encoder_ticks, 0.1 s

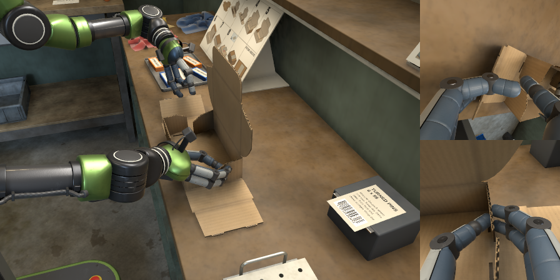R joints -9 -15 87 80 -32 17, 533 -109 40, 90 -1 -44, 0 -100 1, 0, tips 0 -5 144, 12 8 146, -12 9 146. L joints 23 8 77 70 -92 84, 530 225 60, 17 -48 -86, 29 -81 51, 24, tips 0 48 145, 12 20 112, -12 -6 146. Torso joints 757. Base. Camera 343 -656 554, 23 77 -60, 96 -29 0
1943,1881,3042,2954,1684,2238,0,0,-5,144,12,8,146,-12,9,146,2311,2136,2928,2849,1004,3004,24,0,48,145,12,20,112,-12,-6,146,757,0,0,2048

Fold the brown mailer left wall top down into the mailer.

1943,1885,3020,2984,1686,2205,0,0,22,127,12,-14,134,-12,-16,134,2288,2123,2961,2857,1020,3034,20,0,49,146,12,20,112,-12,3,144,756,0,0,2048
